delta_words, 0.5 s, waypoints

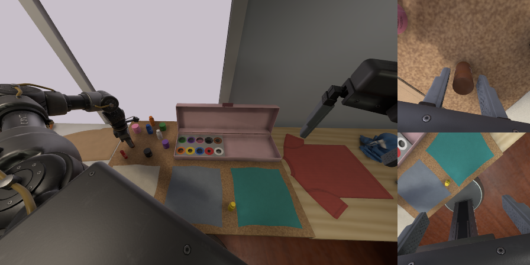R 255 180 143, 0 100 0, 87 0 -50, 110. L -408 616 495, 0 100 0, 48 0 -88, 41. Base. Head 30 47. Camera 1460, 0 73 68, 100 0 0

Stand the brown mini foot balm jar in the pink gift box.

R right 0 L right 0 tipaway 0 close 15 B500500500 E500501
